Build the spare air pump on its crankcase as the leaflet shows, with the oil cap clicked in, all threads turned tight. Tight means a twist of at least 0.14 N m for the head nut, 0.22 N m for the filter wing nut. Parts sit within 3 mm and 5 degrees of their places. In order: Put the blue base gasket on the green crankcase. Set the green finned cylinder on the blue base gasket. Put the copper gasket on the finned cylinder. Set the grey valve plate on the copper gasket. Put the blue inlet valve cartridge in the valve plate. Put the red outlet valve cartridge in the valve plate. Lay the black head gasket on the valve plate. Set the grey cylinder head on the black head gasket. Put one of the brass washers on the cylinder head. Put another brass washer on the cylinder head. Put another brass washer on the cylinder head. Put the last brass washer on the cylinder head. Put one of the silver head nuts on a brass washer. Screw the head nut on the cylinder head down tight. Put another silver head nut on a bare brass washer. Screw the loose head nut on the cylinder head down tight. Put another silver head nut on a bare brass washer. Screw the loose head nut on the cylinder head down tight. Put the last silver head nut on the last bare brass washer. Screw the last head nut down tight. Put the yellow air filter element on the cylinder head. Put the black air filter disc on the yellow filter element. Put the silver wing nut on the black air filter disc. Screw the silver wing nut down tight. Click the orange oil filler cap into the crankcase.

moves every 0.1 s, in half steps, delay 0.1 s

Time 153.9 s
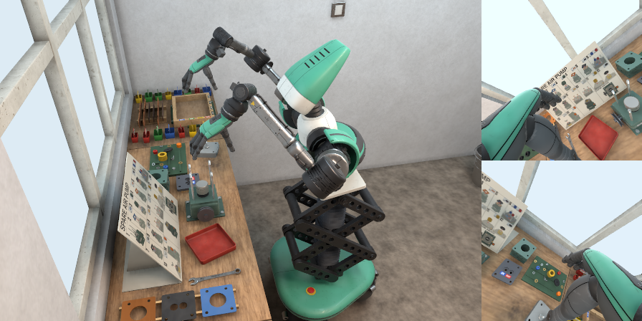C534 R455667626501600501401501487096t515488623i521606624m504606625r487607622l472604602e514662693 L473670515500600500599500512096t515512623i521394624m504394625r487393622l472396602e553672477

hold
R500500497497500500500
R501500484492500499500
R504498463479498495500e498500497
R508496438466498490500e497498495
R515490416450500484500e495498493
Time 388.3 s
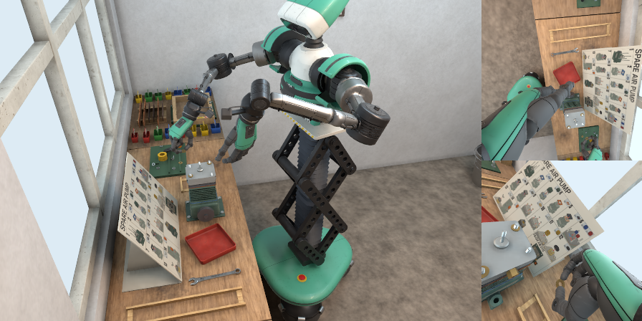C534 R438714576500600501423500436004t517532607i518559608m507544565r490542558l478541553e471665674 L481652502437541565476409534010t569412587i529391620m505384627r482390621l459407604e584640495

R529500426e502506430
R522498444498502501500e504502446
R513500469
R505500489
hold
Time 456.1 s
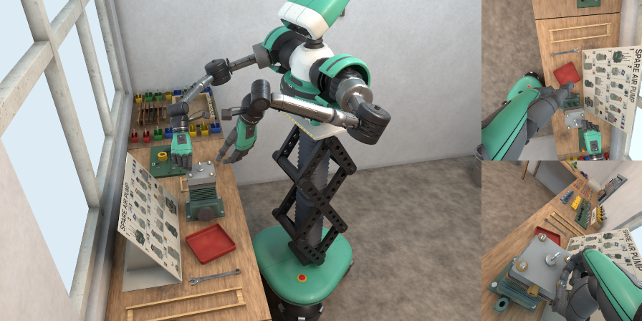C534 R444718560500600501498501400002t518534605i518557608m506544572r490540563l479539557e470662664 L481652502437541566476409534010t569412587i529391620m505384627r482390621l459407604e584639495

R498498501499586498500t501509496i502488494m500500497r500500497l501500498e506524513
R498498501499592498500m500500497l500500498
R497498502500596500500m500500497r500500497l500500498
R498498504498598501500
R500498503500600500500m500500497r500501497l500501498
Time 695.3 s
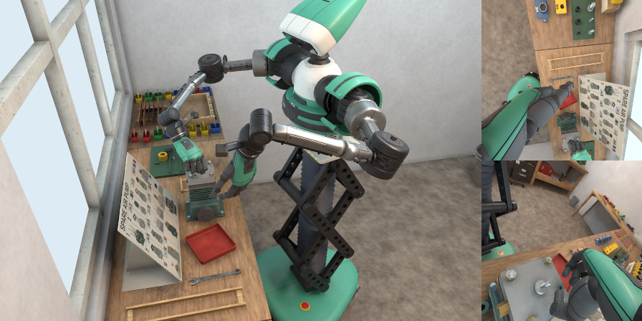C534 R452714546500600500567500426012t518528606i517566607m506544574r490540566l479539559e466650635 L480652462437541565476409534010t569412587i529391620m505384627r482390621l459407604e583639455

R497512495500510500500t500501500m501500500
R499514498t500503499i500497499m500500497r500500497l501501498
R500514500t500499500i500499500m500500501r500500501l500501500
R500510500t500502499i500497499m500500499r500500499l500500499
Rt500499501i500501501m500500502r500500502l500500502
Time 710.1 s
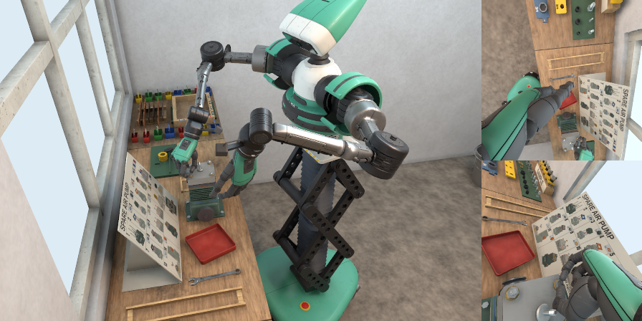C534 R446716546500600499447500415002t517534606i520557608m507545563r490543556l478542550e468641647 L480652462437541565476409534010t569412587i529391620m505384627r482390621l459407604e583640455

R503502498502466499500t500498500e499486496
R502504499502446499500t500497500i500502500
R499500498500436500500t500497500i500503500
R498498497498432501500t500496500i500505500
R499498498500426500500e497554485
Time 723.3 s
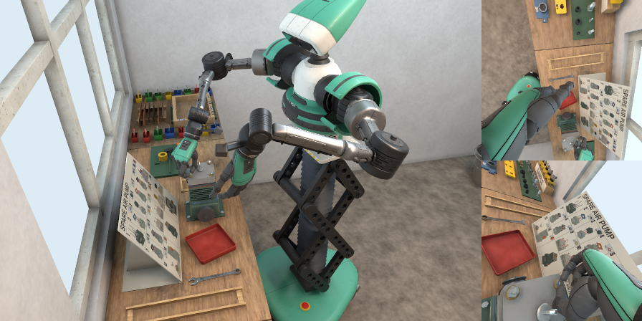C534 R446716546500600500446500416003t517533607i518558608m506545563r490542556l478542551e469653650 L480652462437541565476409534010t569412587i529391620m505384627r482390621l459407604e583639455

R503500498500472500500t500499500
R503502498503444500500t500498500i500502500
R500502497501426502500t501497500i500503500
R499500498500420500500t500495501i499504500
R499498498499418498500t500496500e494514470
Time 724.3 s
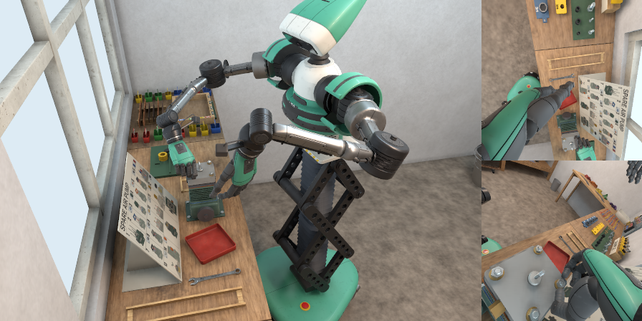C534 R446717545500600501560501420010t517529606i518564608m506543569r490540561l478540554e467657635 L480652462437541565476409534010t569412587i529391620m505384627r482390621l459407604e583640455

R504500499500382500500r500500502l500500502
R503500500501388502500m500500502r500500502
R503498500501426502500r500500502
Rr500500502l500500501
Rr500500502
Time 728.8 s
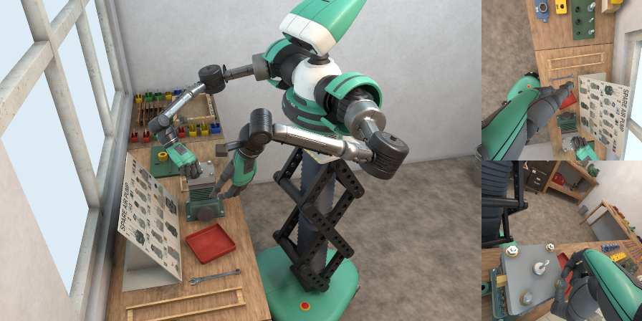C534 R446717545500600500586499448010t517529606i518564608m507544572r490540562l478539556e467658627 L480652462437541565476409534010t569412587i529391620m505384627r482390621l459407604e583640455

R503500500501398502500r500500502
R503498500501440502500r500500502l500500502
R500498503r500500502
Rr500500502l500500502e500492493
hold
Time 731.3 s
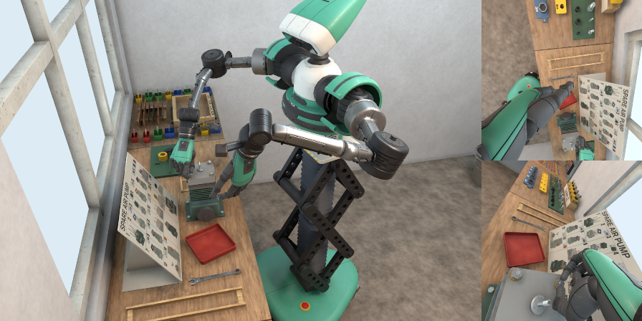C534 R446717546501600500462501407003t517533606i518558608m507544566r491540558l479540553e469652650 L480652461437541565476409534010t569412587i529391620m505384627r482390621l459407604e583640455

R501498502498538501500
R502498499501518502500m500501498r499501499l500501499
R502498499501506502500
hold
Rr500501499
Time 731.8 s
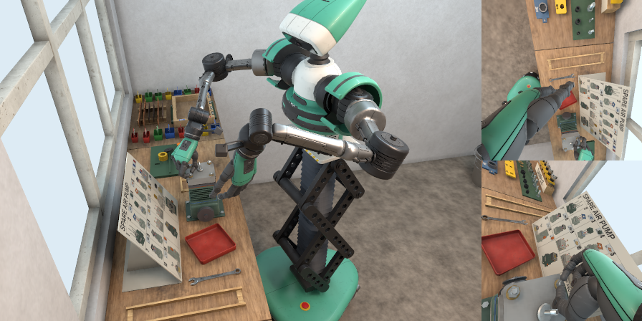C534 R446717546500600500447500415003t517533607i518558608m507545563r490541557l478542551e469654650 L480652462437541565476409534010t569412587i529391620m505384627r482390621l459407604e583639455

Rt501509496i502490495
R502498499500498500500t501504498i501496498
R502498499500492500500t500499500i500501500r500499500
R502500499500468500500e500490503
R502500499501440502500t500498500i499502500
R499500498501426502500t500497500i499503500
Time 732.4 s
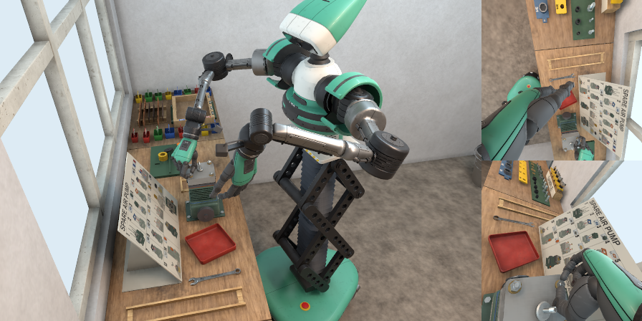C534 R446717546500600500461500408004t517533606i518559608m507545563r490541556l478542551e469653650 L480652462437541565476409534010t569412587i529391620m505384627r482390621l459407604e583639455

R499502498500422500500t500496500i499504500m500500501r500500501l500500501
R499500498499418498500t500498500i499504500m500499505r500499502l500499501
R500498497500414500500i500503500m500499506r500499506l501498505e491516452
R503500498500402500500m500500506r500499504l500499503
R503500498500390500500m499500506r500500503l500499503
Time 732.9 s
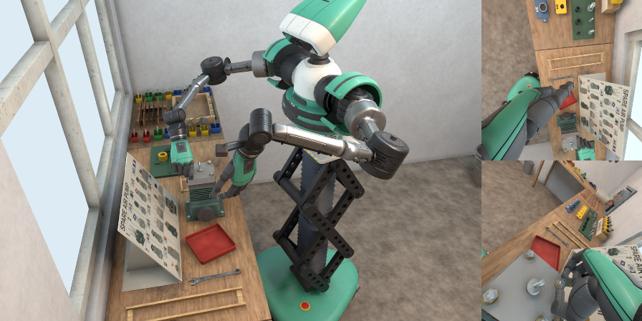C534 R446717545500600501544501410010t517529606i518564608m507544569r490540561l479540555e467656640 L480652462437541565476409534010t569412587i529391620m505384627r482390621l459407604e583639455

R503500498499384498500m499499505r500500502l500500502e495510381
R503500498500382500500
R503500498500382500500m500500502r500500502l500500502
R504500499501392502500r500500502
R503498500503432500500r500500502l500500502
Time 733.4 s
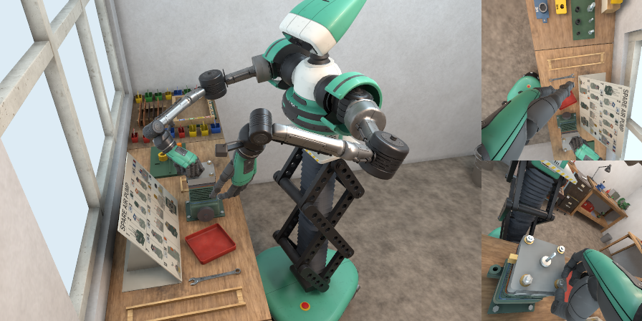C534 R447717544501600499600499493010t517529606i518565608m506544574r490540564l478540557e470657608 L480652461437541565476409534010t569412587i529391620m505384627r482390621l459407604e583639455

R501498502503474500500r500500502
Rl501500501
Rl501499501
R498500501501500502500
R500500500
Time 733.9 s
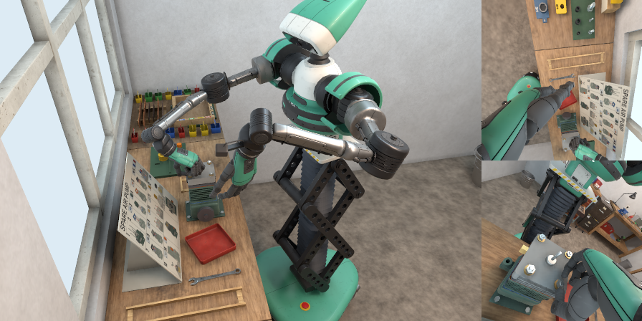C534 R447717545501600500600499504010t517529606i518565608m506544574r490540566l479539559e471657603 L480652462437541565476409534010t569412587i529391620m505384627r482390621l459407604e583639455

Rt500505500i500494500
hold
R500500500500504500500i500494500
R498500501500508500500t500499500i501494499
R498500501500520500500i500498498e493496525
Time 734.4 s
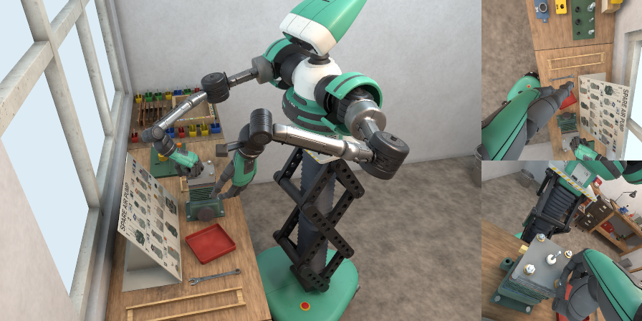C534 R447717545500600500600500503003t517533607i518559609m506544574r490540566l479539559e471657604 L480652462437541565476409534010t569412587i529391620m505384627r482390621l459407604e583639455

R498500501500536500500t501502498i501495497m500500498r500501498l500501499
R497500502500558500500t501507496i501493495m500500497r500500497l500500497
R497500502500582500500t501510495i502490494m500500497l501500497e481506599
R498498504500596500500i502491495m500500497r500500497l501500497
R499498506500602500500t502510495i502489495m500500497r500500497
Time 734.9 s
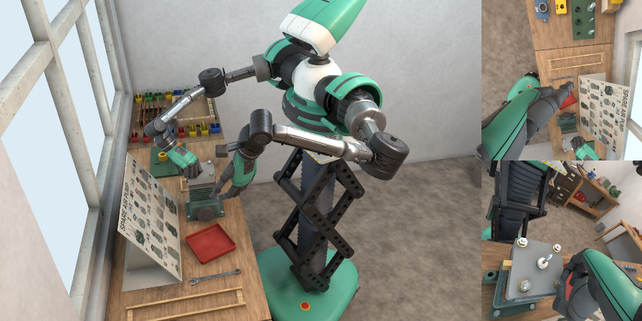C534 R446717544500600501584501446002t516534606i519557607m506544571r490540563l479539556e467657623 L480652461437541565476409534010t569412587i529391620m505384627r482390621l459407604e583640455

R499498506498602501500m500500497r500500497l500500498e501494609
R501498504498602501500m500500497r500500497l500500498
R501500504498596501500m500500497l500500498
R503500505497588500500m500500497r500501497l500501498e507470559
R505500504499582498500
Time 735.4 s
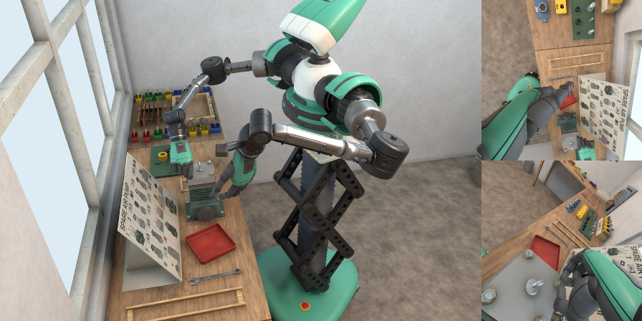C534 R445717545499600500511500401001t516534606i518557608m506544566r491540559l479540553e468653646 L480652462437541565476409534010t569412587i529391620m505384627r482390621l459407604e583639455

R505500504499578498500m500500497l500501498
R507500503500576500500m500501498r499501499e505506518
R506500501500568500500e507534510
R504498499498550501500
R504498499498528501500r500502499l500501499
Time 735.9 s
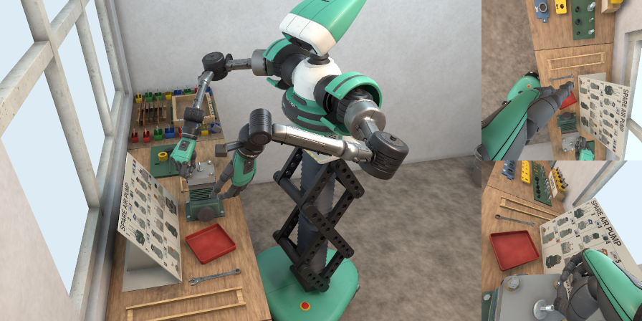C534 R445717546500600500451500413002t516534606i518557608m506545563r490541557l478541551e469654650 L480652462437541565476409534010t569412587i529391620m505384627r482390621l459407604e583639455

R503498498500512500500
hold
hold
R505498497500496500500t502506497i501493496
R505498497500488500500t500501500i500499500
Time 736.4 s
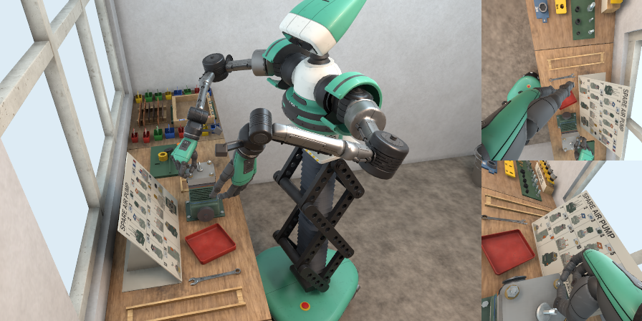C534 R445717546501600500447500415002t516534606i518557608m506545563r490543556l478542550e469655650 L480652462437541565476409534010t569412587i529391620m505384627r482390621l459407604e583639455

R505500497500462500500t500499500i500501500e498486501
R505500497501436502500t500498500i500502500
R503502498501424502500t501497500i500502499
R500502497500420500500t501497500i500502499
R499500498499418498500t501495500i499506500m500499503r500498502l500499502
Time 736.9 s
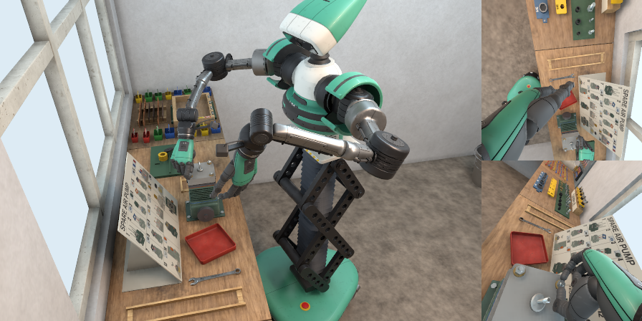C534 R446717545500600501499501400006t516531606i518560608m506545563r490543556l478542550e469654648 L480652461437541565476409534010t569412587i529391620m505384627r482390621l459407604e583639455

R502500499499412498500t501497500i499505500m500499507r500499504l501498505e492516450
R502500499500400500500t501500500m500498507r500497505l500499504
R502498496498388501500m500500506r500499506l501499506
R505500497499384498500m500500505
R503500498500382500500i500499500r500501503l501499504e506494369
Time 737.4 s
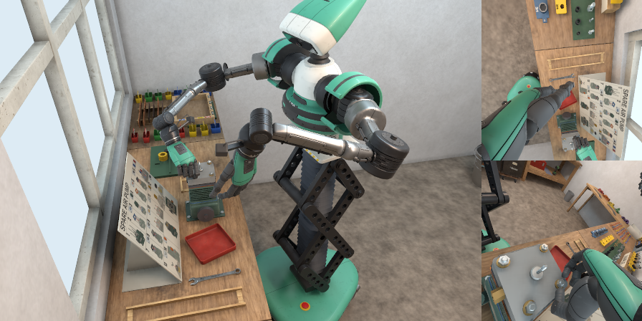C534 R446717545500600500580500439010t517529606i517565608m506543572r490540563l479539557e467659627 L480652462437541565476409534010t569412587i529391620m505384627r482390621l459407604e583639455

R504500499500382500500r500500502l500500502
R503498500501398502500r500500502l500500501
R503498500503440500500
hold
R498500504
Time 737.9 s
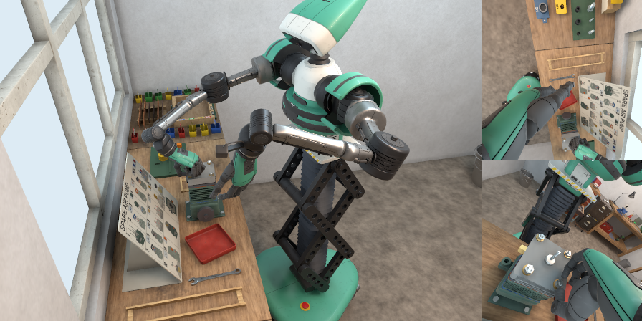C534 R447716544501600500600499505009t517530606i518564608m506543574r490540566l479539559e471657604 L480652461437541565476409534010t569412587i529391620m505384627r482390621l459407604e583639455

hold
hold
Rt500501500i500499500
R500500500500502500500t500505500i500495500
R500500500500506500500
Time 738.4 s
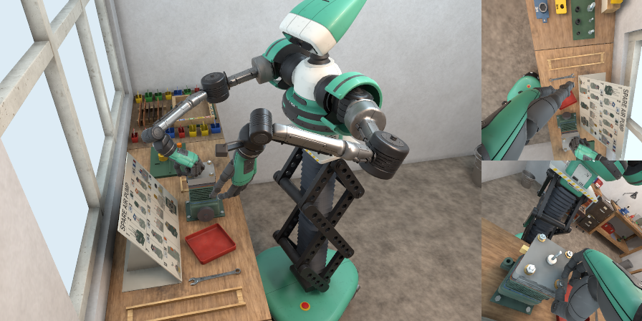C534 R447717545500600500600500505008t517530606i518564608m506543574r490540566l479539559e471656603 L480652462437541565476409534010t569412587i529391620m505384627r482390621l459407604e583639455

R500500500500514500500i501495500
R500500500500528500500t500497500i501495500
R500500503500546500500i500495500e483500556
R500498503501570502500t500500499i500498499
R497498502500590503500t501506497i501495496m500500498r500500498l500500498
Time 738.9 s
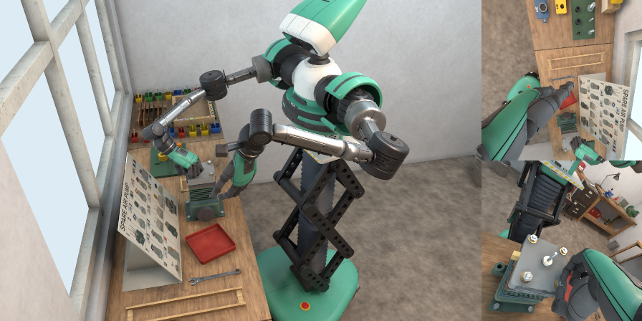C534 R447717545500600501597500477004t517531607i518557609m506543574r490540566l479539559e469657610 L480652461437541565476409534010t569412587i529391620m505384627r482390621l459407604e583639455

R495498503498600501500t501510495i502492494m500500497r500500497
R495498503497600500500t502510495i502491494m500500497l501500497e497494612
R498498504497600500500t501510496i502489494m500500497r500500497
R500498503500600500500m500500497r500500497l501501498
R501498504500594500500m500500497l501501498
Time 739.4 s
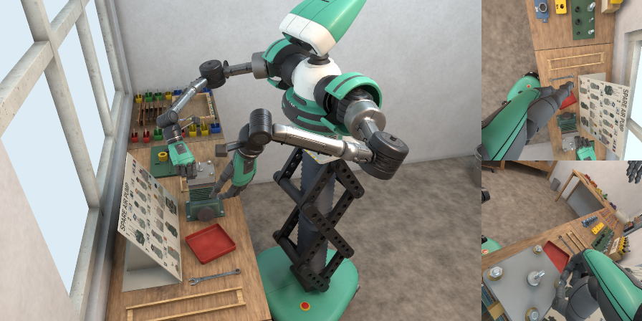C534 R446717545500600501534501406002t518534606i518558608m506543569r490540562l479539556e467656642 L480652462437541565476409534010t569412587i529391620m505384627r482390621l459407604e583640455

R502498503497586500500m500500497r500500497l500500498
R502500503498580501500m500500497l500500498e505466535
R504500502498576501500e504484519
R504500502500572500500m500500497r500501498l500501498e506520513
R504498502498558501500
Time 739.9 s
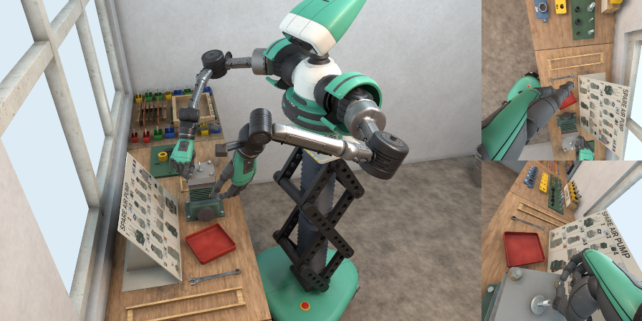C534 R446717546500600500469500405002t517534606i518558608m506543566r490540559l479540553e469651650 L480652462437541565476409534010t569412587i529391620m505384627r482390621l459407604e583639455

R501498502498538501500
R503498500500520500500i502488493m500501499r499501499l500501499
hold
hold
R502498499501496502500t501508496i502490494r500501499
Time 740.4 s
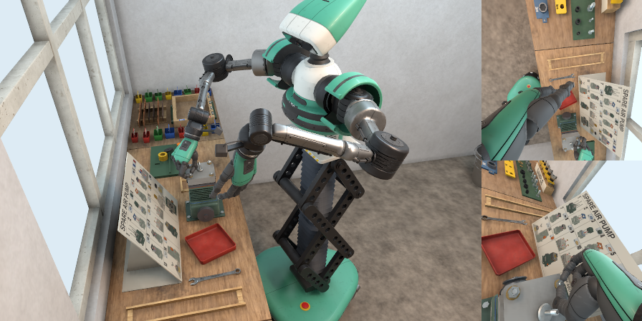C534 R446717546501600500446500416002t517534606i518558609m506544563r490542557l478542552e469654650 L480652462437541565476409534010t569412587i529391620m505384627r482390621l459407604e583639455

R502498499501486502500t500503499i501496498
R504500499500460500500t500499500i500501500r500499500
R503500498500434500500r500499501
R502502499500422500500t500498500i499502500
R499500498500420500500t500497501i500502500
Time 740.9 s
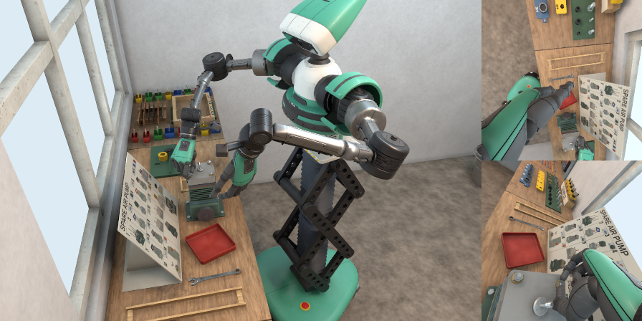C534 R446717546500600500478500402004t517533606i518559609m506544563r490541557l478542551e469654650 L480652462437541565476409534010t569412587i529391620m505384627r482390621l459407604e583639455

R499500498500418500500t500495501i499505499m500500501l500500501e493512466
R500500497500410500500t500495501i499506499m500499505r500500503l500500503
R500500497500398500500t500498499i500504499m500498507r500499504l501498505e490516422
R503500498499388498500t500501499i500501500m500499507l500499503
R503498498499384498500i500499500m500500506r500498503l500499502
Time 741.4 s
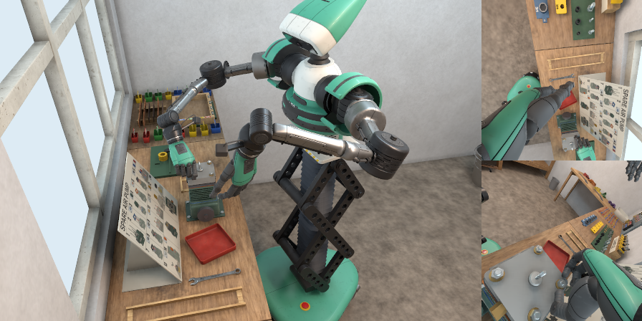C534 R446717545500600500566500425011t517528606i518565608m506543570r490540561l478540556e467658632 L480652462437541565476409534010t569412587i529391620m505384627r482390621l459407604e583640455

R503500498500382500500r500499503l500500502e508494365
R503500498501382502500r500500502
R503498500501402502500m500501501r500500502
R503498500503446500500r500500502l500500502
R500498503501482502500r500500502
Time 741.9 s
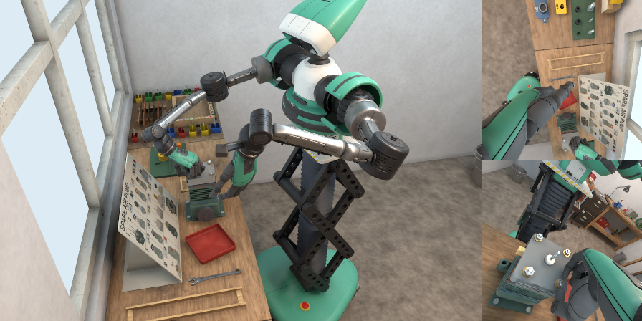C534 R447717545501600499600499501009t517530606i518564608m507543574r490539564l478540558e470657606 L480652461437541565476409534010t569412587i529391620m505384627r482390621l459407604e583639455

hold
Rr500501501l501499501
Rt500504500i500495500
Rt500505500
R500500497500504500500i501495500
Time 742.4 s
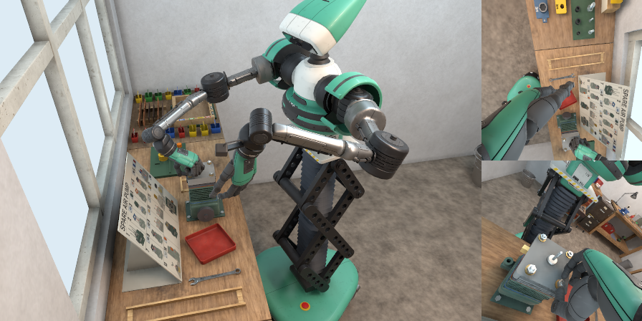C534 R447717545500600500600500505005t517532606i518561608m507544574r490540566l479539560e471657604 L480652462437541565476409534010t569412587i529391620m505384627r482390621l459407604e583639455

R500500500500508500500i501495500
R500500503500518500500t500497500i501495500
R498498501500532500500t500498499i500499499
R498498501500552500500t501504498i501496497m500500499r500500498l500500498e482500559
R497500502500578500500t501509496i501492494m500500497r500500497
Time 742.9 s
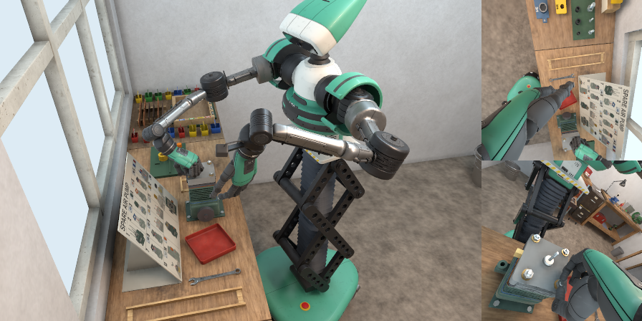C534 R447717545500600500599500486004t517532606i519558608m507544574r490540566l479539560e470657608 L480652462437541565476409534010t569412587i529391620m505384627r482390621l459407604e583639455

R497500502500594500500t502510495i502490494l501500497
R497500502500600500500t501510495i502489494m500500497r500500497e493502612
R498498504500602500500m500500497r500500497l501501497
R501498504498602501500m500500497r500500497
R501500504498598501500m500500497r500500497l500500498e508478585
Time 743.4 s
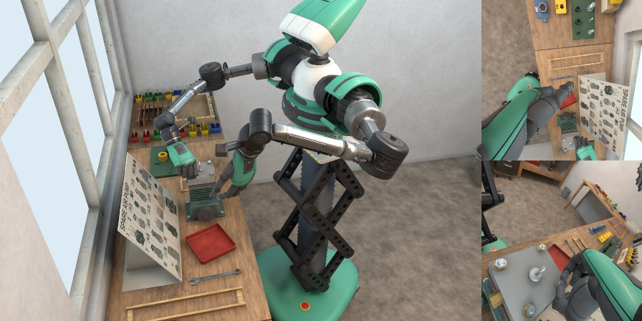C534 R446717545500600501554501416002t518534606i518558608m507544569r490540561l479540555e467657634 L480652462437541565476409534010t569412587i529391620m505384627r482390621l459407604e583639455

R502500503497590500500m500500497r500500497l500500498
R502500503497584500500
R504500502499580498500m500500497r500501498l500501498
R504500502500578500500e505500518
R504498502500570500500e507528510
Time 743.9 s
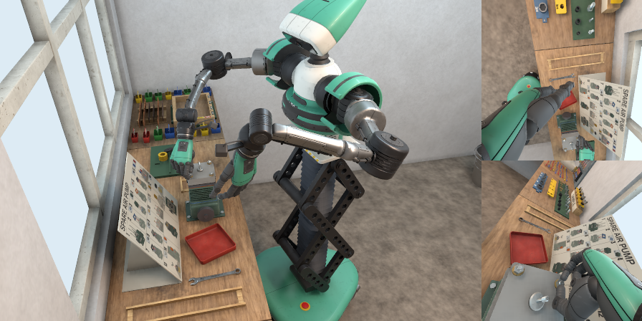C534 R446717546500600500471500404002t518534606i518558608m507544564r491541558l479541552e469652650 L480652462437541565476409534010t569412587i529391620m505384627r482390621l459407604e583639455

R503498500498552501500m500501498r499501499l500501499
R503498500498532501500
hold
Rr500501499
hold
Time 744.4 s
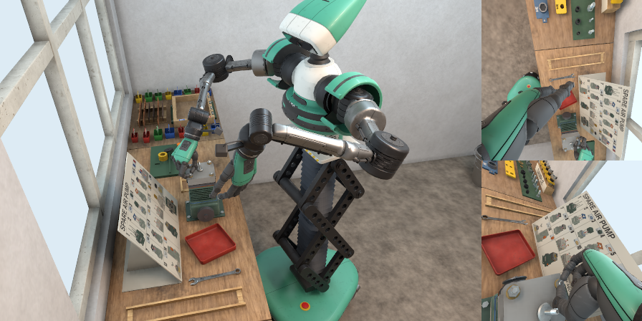C534 R446717546500600499447500415002t518534606i518558608m507545563r490542556l478542551e470655650 L480652462437541565476409534010t569412587i529391620m505384627r482390621l459407604e583639455

hold
R503498498500496500500t500506497i501492496
R502498496500488500500t500501499i500498499
R502500496502462499500t500499500i500501500e497486500
R502500496501434502500t500498500i500502500
R500500497500422500500t501497501i500503500
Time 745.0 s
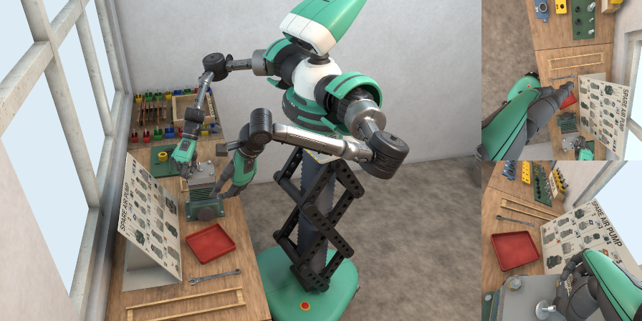C534 R446717546501600500464500407003t517534606i518559608m507545563r490542556l478542551e469654650 L480652462437541565476409534010t569412587i529391620m505384627r482390621l459407604e583639455

R499500498500420500500t500497501
R499500498500418500500t500495501i499504500
R500500497500410500500t500497500e492516447
R503500498500398500500t500499499i500503499m500499503r500499502l500499501
R503498498499388498500t500501499m500499506r500499504l501497503
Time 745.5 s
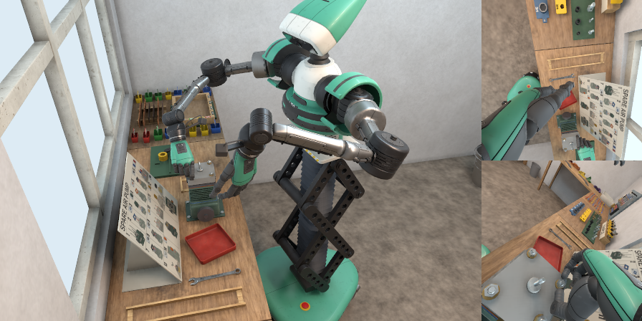C534 R446717545500600501549501413011t518528606i518564608m507545563r490542557l478541551e467657638 L480652462437541565476409534010t569412587i529391620m505384627r482390621l459407604e583639455

R503500498499384498500m500500507l500498505e498504382
R503500498500382500500t500501500m500500506r500499506l500499503
R503500500501382502500m500500506l500500502
R503500500500400500500r500500504l501500502
R503498500502446499500r500500502
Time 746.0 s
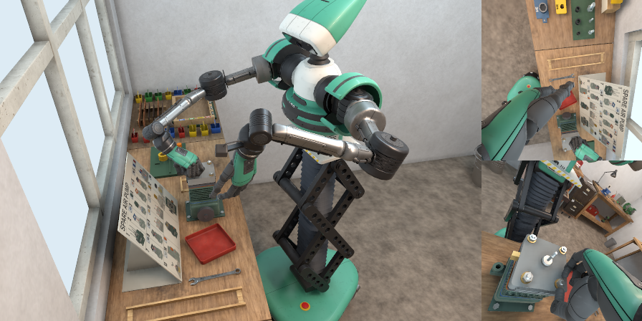C534 R446717545500600499599499490010t518529606i518565607m507544572r490540564l478539556e469658612 L480652461437541565476409534010t569412587i529391620m505384627r482390621l459407604e583640455

R501498502504482502500r500500502l500500502
R498500504502498503500l500500502
hold
hold
hold
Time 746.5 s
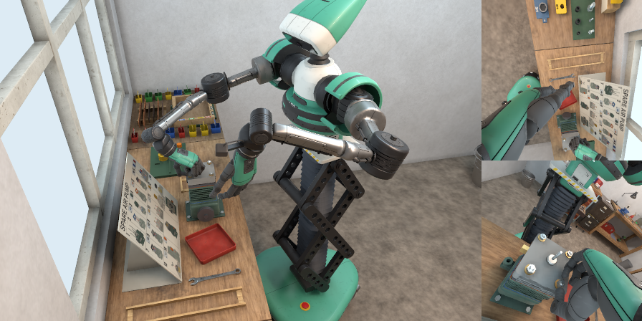C534 R446717545500600500600500505010t518530606i518565607m507544574r490540566l479539559e471657604 L480652462437541565476409534010t569412587i529391620m505384627r482390621l459407604e583640455

Rt500501500i500499500
R501500502500502500500t500505500i500495500
R501500502500506500500
R498500501500512500500i500495500
R498498501500528500500t500497500i501495500e489496530
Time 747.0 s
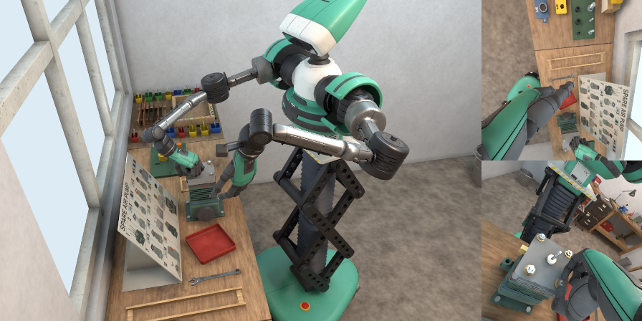C534 R446717545500600500600500500004t518533606i518560608m507544574r490540566l479539559e471657605 L480652462437541565476409534010t569412587i529391620m505384627r482390621l459407604e583640455

R500498500500546500500i501495500
R498498501500570500500t500501499i500497499
R497500502500590500500t501507497i501494496m500500497r500500497l500500498
R495500503500600500500t501511495i502492494l501500497e490502614
R497500502498602501500m500500497r500500497
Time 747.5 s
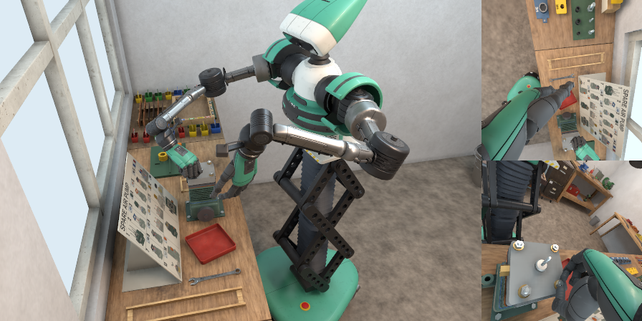C534 R446717545500600501578501438003t517533606i519558608m507544572r490540564l479539557e467658627 L480652462437541565476409534010t569412587i529391620m505384627r482390621l459407604e583640455

R498500504498602501500t502511495i502489494m500500497r500500497l501501498
R500500503498600501500m500500497r500500497l501501498e507482588
R501500502499592498500m500500497l500500498
R502500503497584500500m500500497r500500497l500500498
R504500502498580501500
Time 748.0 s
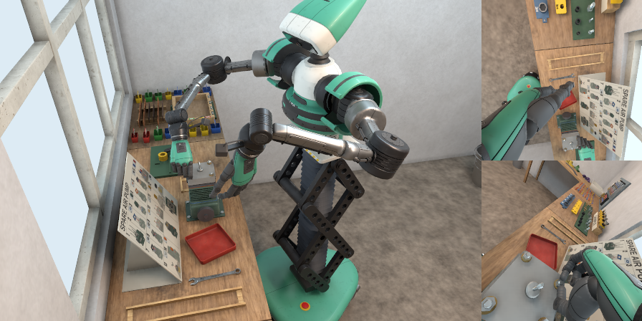C534 R445717545500600500503500400002t516534606i519557608m507544567r490540560l479540554e468653647 L480652462437541565476409534010t569412587i529391620m505384627r482390621l459407604e583639455

R504500502500578500500m500500497r500501497l500501498e504488524
R506500501500576500500e506522513
R504500499498558501500
R503500498498536501500i501490495m500501498r499501499l500501499
R503500498500518500500
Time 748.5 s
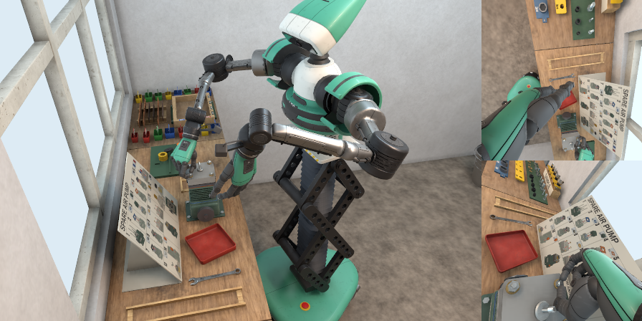C534 R445717546500600499451500413002t516534606i519557608m507544564r490541557l479541552e469655651 L480652462437541565476409534010t569412587i529391620m505384627r482390621l459407604e583639455

hold
Ri502490494r500501499
hold
Rt503508496i502492496
R503500498501496502500t501503498i501497498
R504500499501488502500t500499500i499500500r500499500
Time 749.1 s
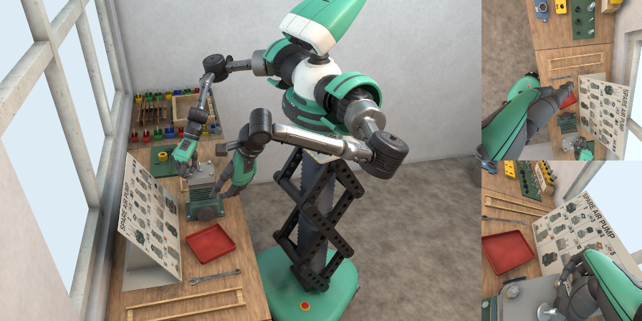C534 R446717546500600500447500415002t516534606i519557608m507545563r490542556l478542551e469655650 L480652462437541565476409534010t569412587i529391620m505384627r482390621l459407604e583639455

R506502498500464500500i499501500
R503502498502438499500t500497500i500502500
R502502499500422500500t500497501i500502500
R499500498498418501500t500494502i499505500m500500501r500500501l500500501
R499500498500418500500t500497500i499505499m500499505r500498503l500500503e492510464
